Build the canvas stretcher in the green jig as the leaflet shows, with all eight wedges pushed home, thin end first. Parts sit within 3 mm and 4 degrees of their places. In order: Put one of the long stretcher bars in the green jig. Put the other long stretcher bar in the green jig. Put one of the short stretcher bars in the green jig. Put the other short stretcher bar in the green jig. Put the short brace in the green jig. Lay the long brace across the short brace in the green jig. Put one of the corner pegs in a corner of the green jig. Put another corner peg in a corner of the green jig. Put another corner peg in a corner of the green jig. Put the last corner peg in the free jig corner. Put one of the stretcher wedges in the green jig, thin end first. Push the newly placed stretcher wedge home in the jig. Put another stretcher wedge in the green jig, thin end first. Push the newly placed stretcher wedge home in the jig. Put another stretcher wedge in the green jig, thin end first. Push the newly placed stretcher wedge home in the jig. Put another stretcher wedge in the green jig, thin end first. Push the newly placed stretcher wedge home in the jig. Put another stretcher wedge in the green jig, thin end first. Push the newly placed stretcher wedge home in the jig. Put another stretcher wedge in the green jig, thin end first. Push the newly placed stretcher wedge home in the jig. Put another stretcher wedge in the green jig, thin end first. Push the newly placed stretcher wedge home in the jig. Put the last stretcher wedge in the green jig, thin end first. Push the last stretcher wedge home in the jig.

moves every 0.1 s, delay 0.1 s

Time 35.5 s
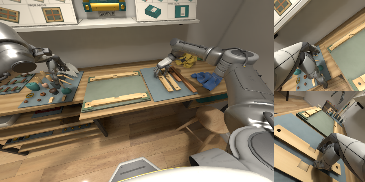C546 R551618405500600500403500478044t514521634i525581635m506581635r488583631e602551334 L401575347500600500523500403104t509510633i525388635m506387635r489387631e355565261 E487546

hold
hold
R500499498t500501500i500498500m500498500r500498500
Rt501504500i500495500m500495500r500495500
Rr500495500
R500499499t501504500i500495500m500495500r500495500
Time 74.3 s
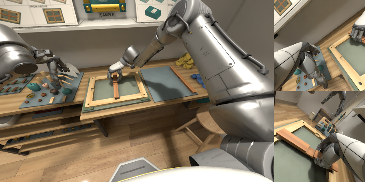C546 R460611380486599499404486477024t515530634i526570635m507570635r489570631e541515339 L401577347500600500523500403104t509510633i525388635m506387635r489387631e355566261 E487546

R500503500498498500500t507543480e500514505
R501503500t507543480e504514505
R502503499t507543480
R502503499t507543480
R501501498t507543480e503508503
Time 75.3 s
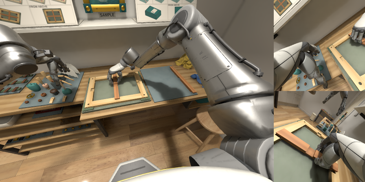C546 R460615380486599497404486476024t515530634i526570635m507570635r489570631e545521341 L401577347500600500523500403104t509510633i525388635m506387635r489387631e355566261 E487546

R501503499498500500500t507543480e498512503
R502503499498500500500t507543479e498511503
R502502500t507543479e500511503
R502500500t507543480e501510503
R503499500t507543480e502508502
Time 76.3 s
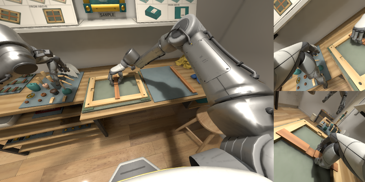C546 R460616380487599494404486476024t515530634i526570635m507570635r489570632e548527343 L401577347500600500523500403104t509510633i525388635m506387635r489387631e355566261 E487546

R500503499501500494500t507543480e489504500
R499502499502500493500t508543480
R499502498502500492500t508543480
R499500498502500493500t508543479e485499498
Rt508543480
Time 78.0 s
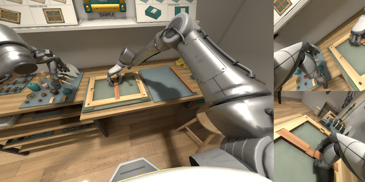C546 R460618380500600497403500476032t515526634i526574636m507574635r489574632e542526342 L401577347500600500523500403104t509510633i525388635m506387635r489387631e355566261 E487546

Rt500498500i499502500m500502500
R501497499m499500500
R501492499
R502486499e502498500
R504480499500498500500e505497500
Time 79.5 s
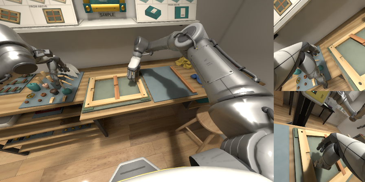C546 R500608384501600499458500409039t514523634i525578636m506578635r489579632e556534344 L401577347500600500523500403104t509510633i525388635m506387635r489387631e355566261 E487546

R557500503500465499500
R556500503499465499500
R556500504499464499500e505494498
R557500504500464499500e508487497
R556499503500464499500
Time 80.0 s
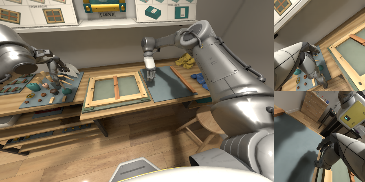C546 R529609387500600500520500402039t514523634i525578636m506578635r489579632e561532344 L401577347500600500523500403104t509510633i525388635m506387635r489387631e355566261 E487546

R557499503500464499500e521488495
R557499504500464499500e526489494
R557500504500464500500
R557499504500464500500e533488490
R556499504500465499500e536490487
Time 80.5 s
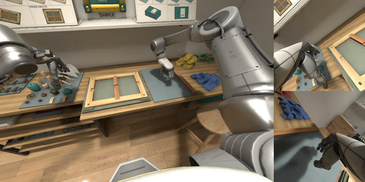C546 R558609390500600500575501434039t514523634i525578636m506578635r489579632e574523340 L401577347500600500523500403104t509510633i525388635m506387635r489387631e355566261 E487546

R556499504500465499500e542494484
R556499504500464499500e544494481
R554499503500465499500e543494478
R549500503500468499500e542499477
R541500502500471500500e537500478
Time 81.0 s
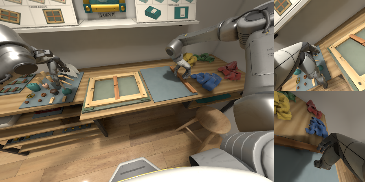C546 R586608393500600500599500490039t514523634i525578636m506578635r489579632e597517330 L401577347500600500523500403104t509510633i525388635m506387635r489387631e355566261 E487546

R527500501500476500500e526499483
R514502500500482499500
R505508500500489499500
R501511499500495500500
R500508498
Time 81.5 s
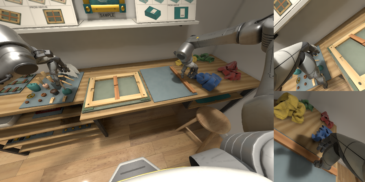C546 R597611394500600499597500523039t514523634i525578636m506578635r489579632e609517322 L401577347500600500523500403104t509510633i525388635m506387635r489387631e355566261 E487546

hold
hold
hold
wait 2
R499499500
R498499499
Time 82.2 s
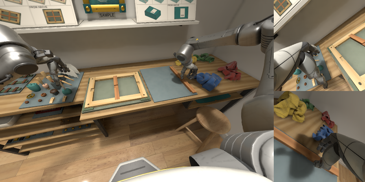C546 R597613394500600500597500523039t514523634i525578636m506578635r489579632e610518322 L401577347500600500523500403104t509510633i525388635m506387635r489387631e355566261 E487546

hold
hold
R500498499
Ri500499500r500499500
R500503499t500502500i500498500
R501509499t501509499i499495499m500498500
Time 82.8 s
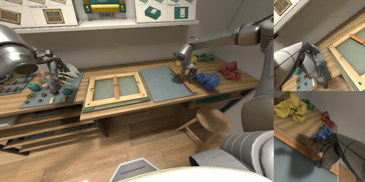C546 R596613394500600500597500523039t514523634i525577636m506578635r489578632e609518323 L401577347500600500523500403104t509510633i525388635m506387635r489387631e355566261 E487546

R501514499t500501500i500499500
R501515499i500501500m500499500
R500512499
R500508499
R499504499
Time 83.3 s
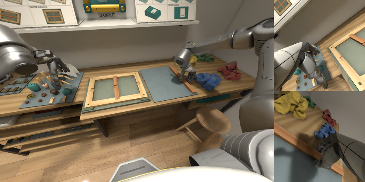C546 R596619394500600499597500523035t514525634i525576635m506577635r489578632e609521324 L401577347500600500523500403104t509510633i525388635m506387635r489387631e355566261 E487546

hold
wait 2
Rt500502500i500498500m500498500r500497500
Rt501504500i500495500m500495500r500494500
Rr500494500
Rt501504500i500495500m500495500r500494500
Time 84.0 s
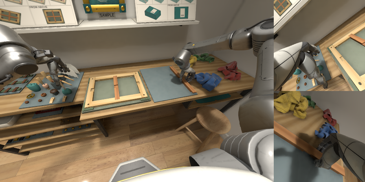C546 R596620394500600500597500523032t515526634i525574635m506574635r489575632e608522325 L401577347500600500523500403104t509510633i525388635m506387635r489387631e355566261 E487546

Rt500499500i500495500m500495500r500494500
Rt500502500i500499500m500499500r500498499
Rt502521494i499490497m500496498r500496499
Rt504538485i498482493m500492496r500495498
R500498499t506545479i497477490m500488495r500493498
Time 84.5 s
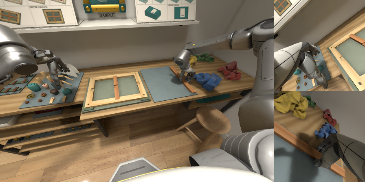C546 R596620394500600500597500523026t515528634i525570635m506570635r489570632e608522325 L401577347500600500523500403104t509510633i525388635m506387635r489387631e355566261 E487546

R500494499t505543480
R500489499t505543480i497475490m500487495
R500482498t505542480i498474490
R495477497500499500500t505542480
R482475496501494501500t505542480
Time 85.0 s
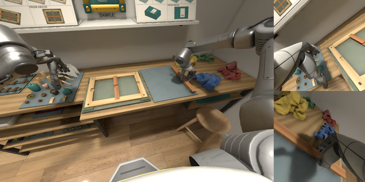C546 R596617394500600499597500523024t515530634i523570635m507570635r489569632e609520324 L401577347500600500523500403104t509510633i525388635m506387635r489387631e355566261 E487546

R466479494501488501500t505543480
R451487492500483501500t505543480
R442495491499480502500t505543480e482491509
R439499490499479502500t505543480
R438499489500479502500t505543480
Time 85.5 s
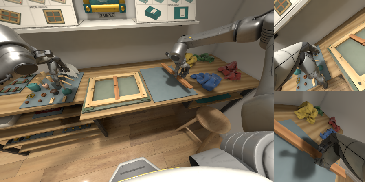C546 R577609391498600499589502545024t515530634i524570635m507570635r489569632e606514324 L401577347500600500523500403104t509510633i525388635m506387635r489387631e355566261 E487546

R439498489500479502500t505543480
R439498490499479503500t505543480
R439499490499478503500t505543480e473498513
R439499490499478503500t505543480e471498513
R439498490499479502500t505543480e470499513
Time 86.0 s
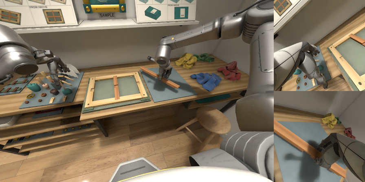C546 R545609386496600497566505575024t515530634i524570635m507570635r489569632e594512329 L401577347500600500523500403104t509510633i525388635m506387635r489387631e355566261 E487546

R439498490498479502500t505543480e469502513
R439499490498479502500t504543480e468503512
R439499490499479502500t504543480e467505512
R439499490499479502500t504543480e468505511
R439499490498479502500t504543480e466508511
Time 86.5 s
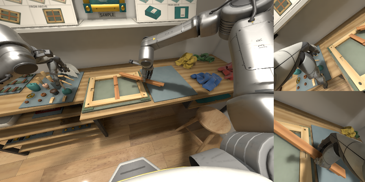C546 R513609380496600492532509594024t515530634i524570635m507570635r489569632e578512335 L401577347500600500523500403104t509510633i525388635m506387635r489387631e355566261 E487546

R440499491498479502500t504543480e466508509
R442498492498480502500t504543480
R447498492499481502500t504543480m499487495
R454498493499483502500t504543480
R467499494499485502500t504542480
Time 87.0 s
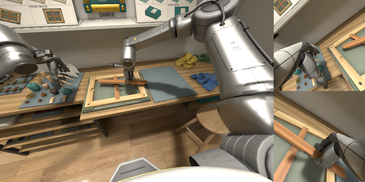C546 R482608375498599487496513599024t515530634i524570635m507570635r489569632e560515340 L401577347500600500523500403104t509510633i525388635m506387635r489387631e355566261 E487546

R478501496499487502500t504542480
R491507499499492501500t504542480
R498510500t504542480
R502507500t504542480
Rt504542480
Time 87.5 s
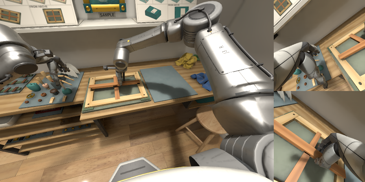C546 R471611374500599485477515596024t515530634i524570635m506570635r489569632e555520341 L401577347500600500523500403104t509510633i525388635m506387635r489387631e355566261 E487546

Rt504542480
Rt504542481
Rt504542481
Rt504542480
R502498500t504542480
Rt503542481
R502499499t503542481
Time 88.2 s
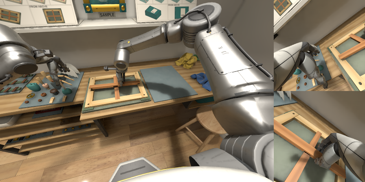C546 R471612374500599485477515596024t515530634i524570635m506570635r489569632e555520341 L401577347500600500523500403104t509510633i525388635m506387635r489387631e355566261 E487546

Rt503542481
Rt503542481
Rt503542481
Rt503542481 E512500
Rt503542481 E538500
Rt503542481 E572500
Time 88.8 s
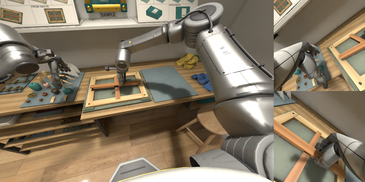C546 R475612374500599485479514597024t515530634i524570635m506570635r489569632e558520340 L403577349500600500521500402104t509510633i525388635m506387635r489387631e356566264 E488546

Rt503542481 E601500
Rt503542481 E614500
Rt503542481 E609500
Rt503542481 E584500
Rt503542481
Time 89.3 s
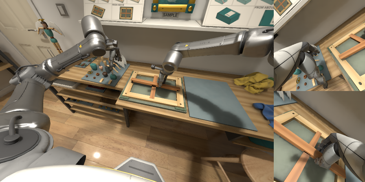C546 R549612369492599487529514595024t515530634i524570635m506570635r489569632e605520298 L475577381500600500471500404104t509510633i525388635m506387635r489387631e392566330 E517546

Rt503542481
Rt503542481
Rt503542481i498475490
Rt502542481
Rt502542481
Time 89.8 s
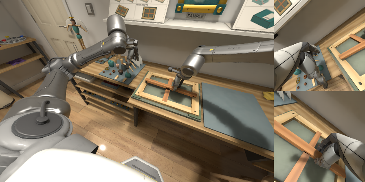C546 R566612362491599488540514590024t515530634i525570635m506570635r489569632e613520285 L494577383500600500460500409104t509510633i525388635m506387635r489387631e405566342 E524546

Rt502542481
R501499499501499501500t502542481
R501500500502497502500t502542481
R502501501502497502500t502542481
R501502500t502542481
R500503499t502542481
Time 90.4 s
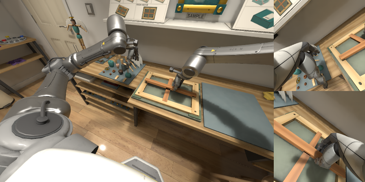C546 R566612362490599490537514592024t515530634i525570635m507570635r489569632e615521284 L494577383500600500460500409104t509510633i525388635m506387635r489387631e405566342 E524546

R500504499t502542481
R501503498t502542481
R502502498t502542481
R503500497t502542481
R503499497t502542481
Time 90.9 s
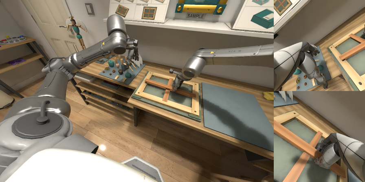C546 R567614362489599490537514592024t515530634i525570635m507570635r489569632e615522285 L494577383500600500460500409104t509510633i525388635m506387635r489387631e405566342 E524546

R503500498t502542481r500492497
R502501499t502542481
R501501499t502542481
R500501499500500499500t502542481r500493498
R498501500t502542481
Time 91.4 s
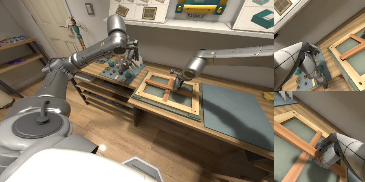C546 R567615362489599490537513592024t515530634i525570635m507570635r489569631e615523284 L494577383500600500460500409104t509510633i525388635m506387635r489387631e405566342 E524546

R497500500t502542481
R497500500t502542481
R499499499t502542481
Rt502542481
R501499498t502542481
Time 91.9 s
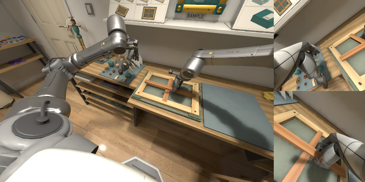C546 R566615362490599490537513592024t515530634i525570635m507570635r489569631e614523285 L494577383500600500460500409104t509510633i525388635m506387635r489387631e405566342 E524546

R502499498500500499500t502542481
R503499497t502542481
R503499498t502542481
R502500499499499499500t502542481
R501501500499499498500t502542481
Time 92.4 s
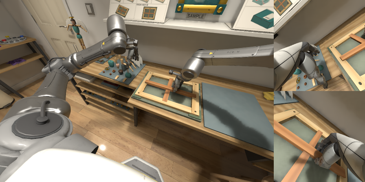C546 R567615362491599489537513592024t515530634i525570635m507570635r489569631e614522285 L494577383500600500460500409104t509510633i525388635m506387635r489387631e405566342 E524546

R500501500499500498500t502542481
R500500500t502542481
R500499500t502542481
R501499501t502542481
Rt502542481
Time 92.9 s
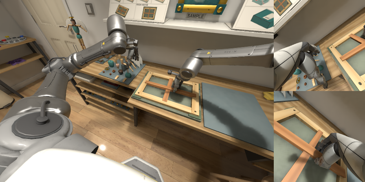C546 R567616363494599488537514592024t515530634i525570635m507570635r489569631e613523286 L494577383500600500460500409104t509510633i525388635m506387635r489387631e405566342 E524546

R500500500501500499500t502542481
R500501499t502542481
R500502498503500498500t502542481
R500502497505500498500t501542481e495495502
R500502497507500498500t501542481
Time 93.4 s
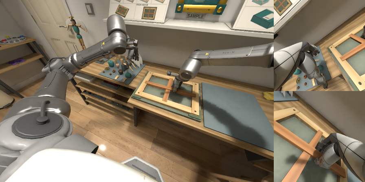C546 R567617363496599491538510592024t515530634i525570635m507570635r489569631e612523287 L494577383500600500460500409104t509510633i525388635m506387635r489387631e405566342 E524546

R499501497508500498500t501542481
R500501496507500498500t501542481
R500500497t501542481
Rt501542481
Rt501542481
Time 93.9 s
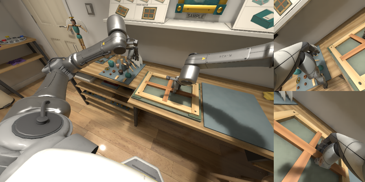C546 R567618363499600500538500593024t515530634i525570635m507570635r489569631e611520287 L494577383500600500460500409104t509510633i525388635m506387635r489387631e405566342 E524546

Rt501542481
R500499499501500500500t501542481 L499498497500502500500
Rt501542481 L495498492500507500500
Rt501542481 L490498486500513500500
Rt501542481 L485498479500519500500
Rt501542481 L481497475500524500500
Rt501542481 L477497470500529500500
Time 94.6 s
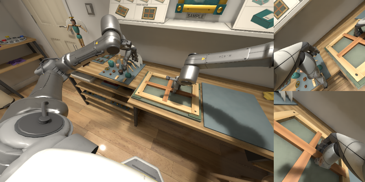C546 R567618363499600501538499593024t515530634i525570635m507570635r489569631e611520287 L490577378500600500444500417104t509510633i525388635m506387635r489387631e398565338 E524546

Rt501542481 L474497467500532500500
Rt501542481 L474496466499534500500
Rt501542481 L474496466499534500500e473496474
Rt501542481 L474496467499534500500e478500477
Rt501542481 L473497466499534500500e484504481
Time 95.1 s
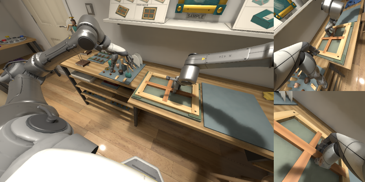C546 R567618363499600501538499593024t515530634i525570635m507570635r489569631e611520287 L477575362500600501408500460104t509510633i525388635m506387635r489387631e380561323 E524546

Rt501542481 L473497466499534500500
Rt501542481 L473497466499534501500
Rt501542481 L474497466498534501500
Rt501542481 L474497466498534501500
Rt501542481 L473497466499534501500
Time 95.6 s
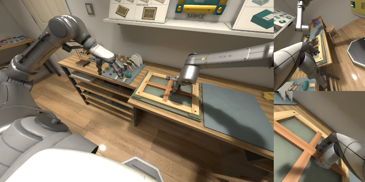C546 R567618363499600501538499593024t515530634i525570635m507570635r489569631e611520287 L463574345501600501402500520104t509510633i525388635m506387635r489387631e373564315 E524546

Rt501542481 L473497466499534501500
Rt501542481 L474497467499534501500e494493494
Rt501542481 L475497468499533502500e490475490
Rt501542481 L477496471499530502500e487468487
Rt501542481 L481497476498526501500e491469489
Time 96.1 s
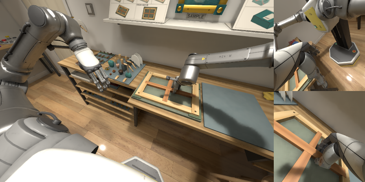C546 R567618363499600501538499593024t515530634i525570635m507570635r489569631e611520287 L450573329501600502431499572104t509510633i525388635m506387635r489387631e370563310 E524546

Rt501542481 L487498483498521501500e495470493
Rt501542481 L493499489499517501500e500474499
Rt501542481 L497498495500513501500e502480502
Rt501542481 L499499498500508500500e502484501
Rt501542481 L500499499500504500500
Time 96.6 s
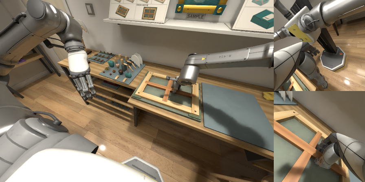C546 R567618363499600501538499593024t515530634i525570635m507570635r489569631e611520287 L444573321500600500461500592104t509510633i525388635m506387635r489387631e367549307 E524546

Rt501542481
Rt501542481
Rt500542481 L500499498
Rt499527491i498484495m499492497r500496499
Rt500505499i500497499m500499499r500499500
Rt500499500i500501500m500501500r500501500
hold
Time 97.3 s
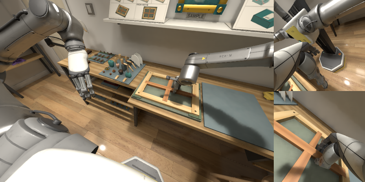C546 R567618363499600501538499593025t515529634i525570635m506570635r489570632e611520287 L444572321500600500464500593104t509510633i525388635m506387635r489387631e367546307 E524546

Ri500501500m500501500r500501500
Rt500500499m500501500r500501500
Rt500497500i500504500m500504500r500504500
Rt499494500i500508500m500507500r500508500
Ri500506500m500505500
Rt500498500i500502500
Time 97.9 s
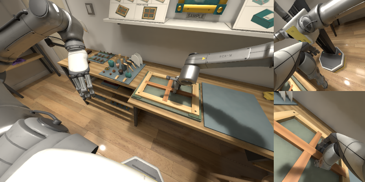C546 R567618363499600501538499593038t514523634i525578636m506577635r489577632e611520287 L444572321500600500464500593104t509510633i525388635m506387635r489387631e367546307 E524546

R500497498
R500492498t500501500
R500486499
R501483499
R501482499
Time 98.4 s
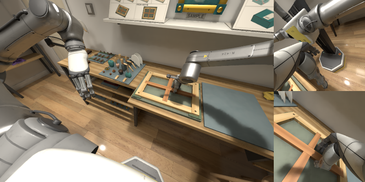C546 R567614363499600501538499593039t514523634i525578636m506578635r489579632e611518286 L444572321500600500464500593104t509510633i525388635m506387635r489387631e367546307 E524546

R501480499
R500480499
R500483499
R500488499
hold
